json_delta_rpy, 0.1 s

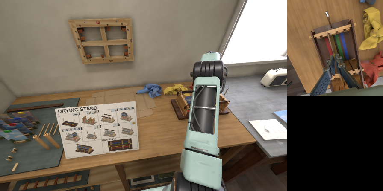R 601 -360 160, 1 0 -100, 100 -1 1, 4. Base. Camera 3 122 746, 74 -11 -67, -15 -99 0

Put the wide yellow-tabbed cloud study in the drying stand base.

{"arm": {"grip": 0.14}}
